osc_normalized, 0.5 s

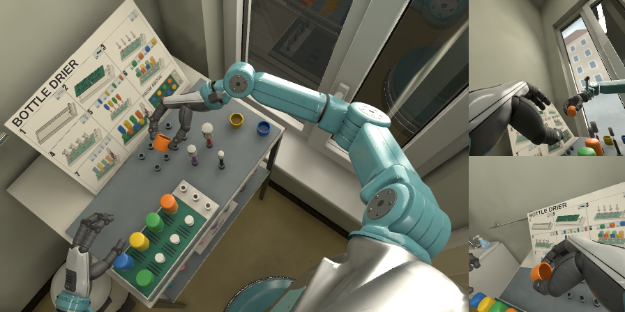R 542 -230 188, -5 87 -49, 99 -1 -12, 32, tips 15 23 124, 21 70 125, 4 69 125. L 505 -1 193, -1 -92 -40, -54 34 -77, 54, tips 15 -13 124, 22 -82 126, 4 -81 126. Base. Camera 216 -3 1035, 18 -31 -93, -85 -53 1

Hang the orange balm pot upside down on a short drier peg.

[0.013, 0.590, 0.184, 0.541, 0.127, -0.166, 0.65, 0.000, 0.000, 0.000, 0.000, 0.000, 0.000, 0.000, 0.000, 0.000, 0.204, -0.135, 0.188, -0.526, -0.045, -0.094, -0.13, 0.000, 0.000, 0.000, 0.000, 0.000, 0.000, 0.000, 0.000, 0.000, 0.000, 0.000, 0.000]
